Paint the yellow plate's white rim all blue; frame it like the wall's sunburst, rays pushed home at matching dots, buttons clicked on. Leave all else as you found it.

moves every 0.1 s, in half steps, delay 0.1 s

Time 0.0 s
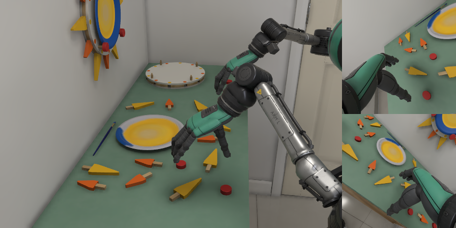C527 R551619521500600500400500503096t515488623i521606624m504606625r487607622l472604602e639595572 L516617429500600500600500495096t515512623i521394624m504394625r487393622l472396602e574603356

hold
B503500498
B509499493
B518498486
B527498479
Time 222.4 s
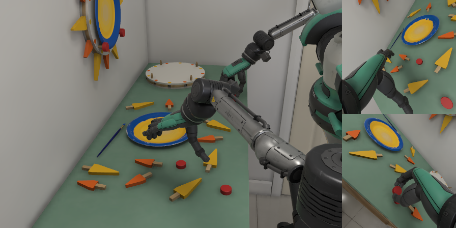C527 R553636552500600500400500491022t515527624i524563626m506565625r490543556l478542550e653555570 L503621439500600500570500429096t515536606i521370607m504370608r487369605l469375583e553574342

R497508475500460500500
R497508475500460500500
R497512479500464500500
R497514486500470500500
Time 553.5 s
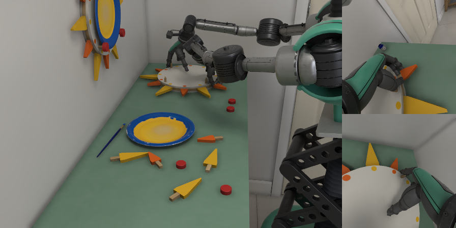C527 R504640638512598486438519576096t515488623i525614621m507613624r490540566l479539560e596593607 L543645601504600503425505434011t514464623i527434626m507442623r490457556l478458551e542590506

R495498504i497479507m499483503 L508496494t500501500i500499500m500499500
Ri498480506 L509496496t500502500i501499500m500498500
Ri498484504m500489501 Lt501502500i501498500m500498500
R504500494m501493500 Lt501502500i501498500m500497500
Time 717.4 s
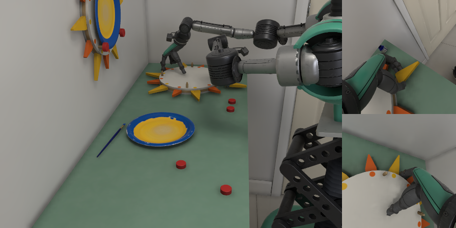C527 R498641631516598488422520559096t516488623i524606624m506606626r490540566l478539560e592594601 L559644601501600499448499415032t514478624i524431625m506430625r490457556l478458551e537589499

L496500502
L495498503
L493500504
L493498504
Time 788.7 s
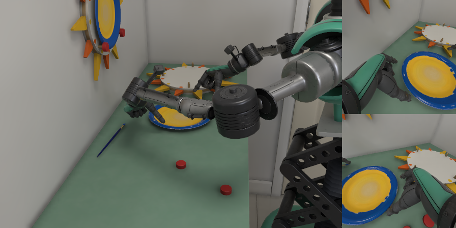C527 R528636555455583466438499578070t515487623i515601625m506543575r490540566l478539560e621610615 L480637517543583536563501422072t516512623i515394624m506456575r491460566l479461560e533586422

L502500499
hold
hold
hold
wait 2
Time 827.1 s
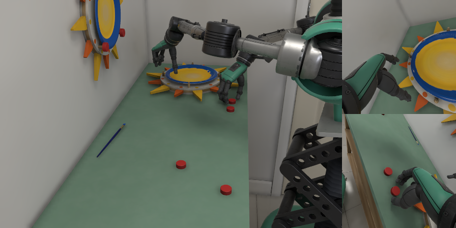C527 R555645562500600500413500451043t515518624i524576626m506576625r490540566l478539560e643595626 L492624598499600501562502422096t515512623i524394624m506394625r491460566l479461560e533568497

hold
hold
Rt501500500
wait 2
Rt501505500i500495500m500496500
R500500500t500511500i500490500m500491500
Rt500512500i500488500m500489500
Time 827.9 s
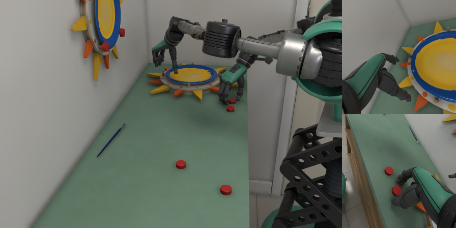C527 R555646562500600500413500451043t515518624i524576626m506575625r490540566l478539560e643596626 L492624598499600501562502422096t515512623i524394624m506394625r491460566l479461560e533568497

Rt500512500i500488500m500489501
Rt500504499i499497499m500498500
Rt501512497i499496498m500497498r500500498l501500498
Rt502518494i498494497m500494496r500500497
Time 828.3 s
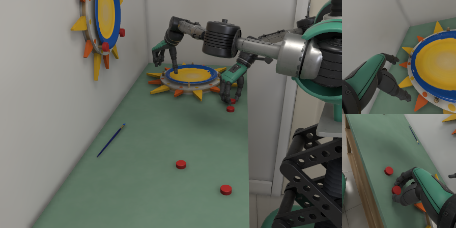C527 R555645562500600500413500451024t515526625i524564626m506565626r490540566l478539560e643596626 L492624598499600501562502422096t515512623i524394624m506394625r491460566l479461560e533568497

Rt502518495i499492498l501500497
R500498500t502518495i499491498m500491497r500500497l501500497
R500484500t501517495r500500497
R500466500l501500498
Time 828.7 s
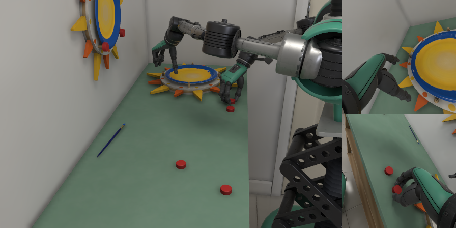C527 R555646562500600500413500451022t515529624i524565625m506566625r490540563l479539557e643596626 L492624598499600501562502422096t515512623i524394624m506394625r491460566l479461560e533568497

R500444500500504500500r500500497l500500498
R498430505500508500500
R490430525500510500500r500501497l500500498
R481442547500510500500
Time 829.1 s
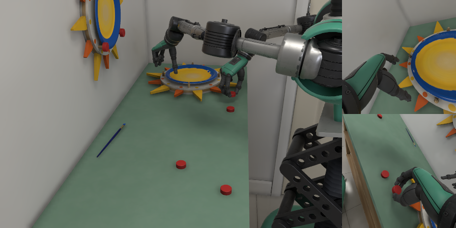C527 R555636563500600500412500453022t515529624i524565625m507566625r490540559l479539554e643593627 L492624598499600501562502422096t515512623i524394624m506394625r491460566l479461560e533568497

R474466569500510500500m499491497r500501498l500501498
R470486579500510500500
R467498583500508500500
R467498583500508500500r499501499l500501499
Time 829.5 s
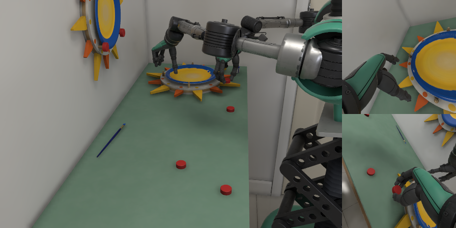C527 R550628575500600500409500459021t515529624i524565625m506565625r490541557l479540552e644589628 L492624598499600501562502422096t515512623i524394624m506394625r491460566l479461560e533568497

R467500583502508499500e501490502
R467500583502508499500
R467500583500508500500r500502499l500501499
R469500582500510500500
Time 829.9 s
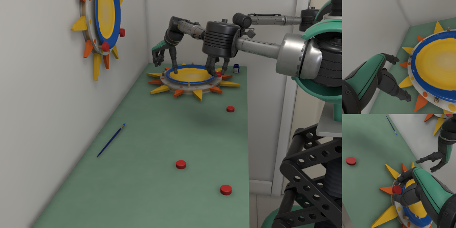C527 R544628592500600500407500465021t515529624i524565625m506565625r490542556l478541551e645587628 L492624598499600501562502422096t515512623i524394624m506394625r491460566l479461560e533568497

R467500583500510500500
R467498583501508502500
R467498583501508502500
R469498582503508501500
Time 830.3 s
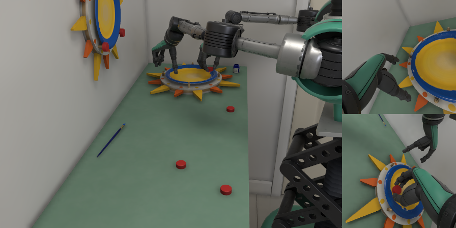C527 R537628608500600499405500470021t515529624i524565625m506565625r490543556l478542550e642588628 L492624598499600501562502422096t515512623i524394624m506394625r491460566l479461560e533568497

R469500582502510499500
R467500583502510499500
R467500583500508500500
R468498580501508502500e457496494
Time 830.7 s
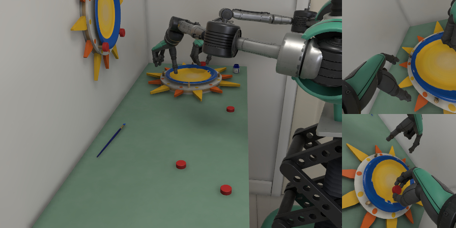C527 R530628625501600500403501476021t515529624i524565625m506565625r490543556l478542550e636589627 L492624598499600501562502422096t515512623i524394624m506394625r491460566l479461560e533568497

R469498582501508502500e456492492
R470502579503510501500
R475512563
R483520542502504499500
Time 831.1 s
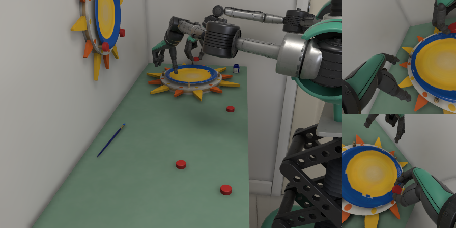C527 R524628642500600499402500482021t515529624i524565625m506565625r490543556l478542550e627588626 L492624598499600501562502422096t515512623i524394624m506394625r491460566l479461560e533568497

R492516520
R497506508501502502500
hold
hold
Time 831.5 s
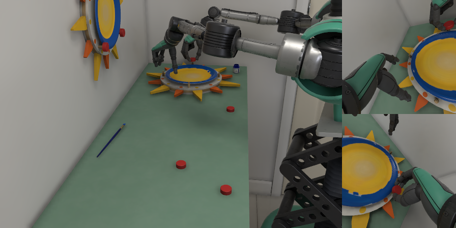C527 R521631647500600500401500484021t515529624i524565625m506565625r490543556l478542550e622588624 L492624598499600501562502422096t515512623i524394624m506394625r491460566l479461560e533568497

hold
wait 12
R500502500
R501506502
hold
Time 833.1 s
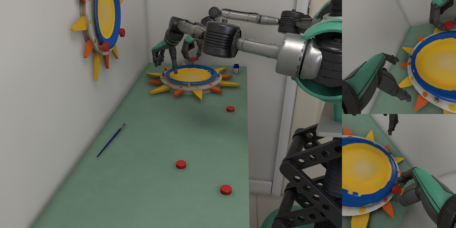C527 R521631648500600500401500484021t515529624i524565625m506565625r490543556l478542550e622589624 L492624598499600501562502422096t515512623i524394624m506394625r491460566l479461560e533568497

hold
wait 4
Rt500516495m500491496
hold
hold
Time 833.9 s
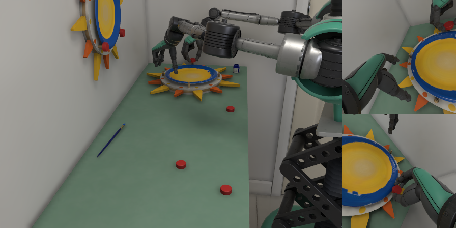C527 R521632648500600500401500484021t515529624i524565625m506565625r490543556l478542550e622589624 L492624598499600501562502422096t515512623i524394624m506394625r491460566l479461560e533568497

hold
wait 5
R500500500
R500502500
R502506499
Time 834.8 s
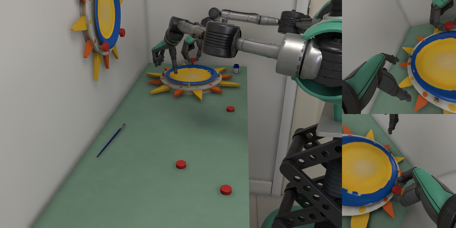C527 R521632648500600500401500484021t514528624i524564625m506565625r490543556l478542550e622589624 L492624598499600501562502422096t515512623i524394624m506394625r491460566l479461560e533568497

R502508499t502517495
R501510502
R500510500
hold
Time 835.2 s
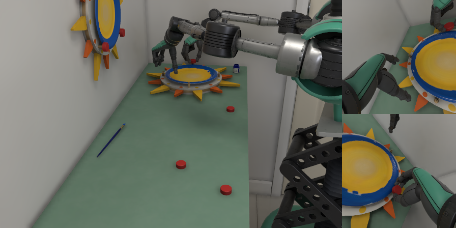C527 R521634648500600500401500484021t514528624i524564625m506565624r490543556l478542550e622589624 L492624598499600501562502422096t515512623i524394624m506394625r491460566l479461560e533568497

hold
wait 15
R500502500
R500506500
hold
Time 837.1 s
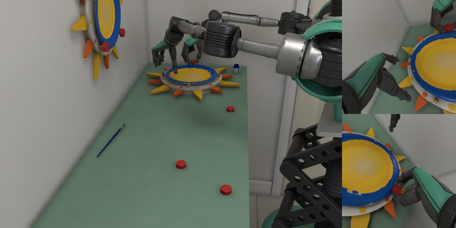C527 R521635648500600500401500484021t514528624i524564625m506565624r490543556l478542550e622590624 L492624598499600501562502422096t515512623i524394624m506394625r491460566l479461560e533568497

hold
hold
hold
hold
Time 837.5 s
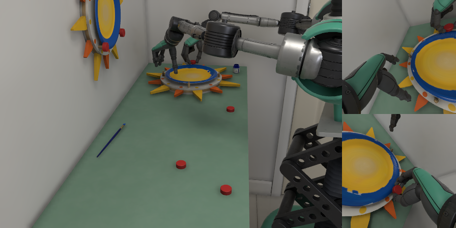C527 R521635648500600500401500484021t514528624i524563625m506565624r490543556l478542550e622590624 L492624598499600501562502422096t515512623i524394624m506394625r491460566l479461560e533568497

hold
Rt502513496i499494498m500493497
Rt502510498i499496499m500494498
hold
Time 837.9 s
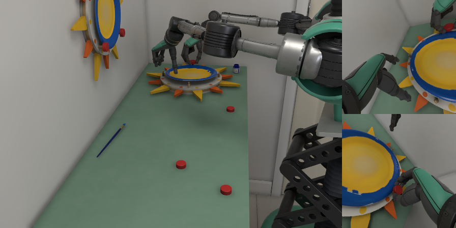C527 R521636648500600500401500484020t515529624i524563625m506565624r490543556l478542550e622590624 L492624598499600501562502422096t515512623i524394624m506394625r491460566l479461560e533568497

hold
Rt500511497
hold
hold
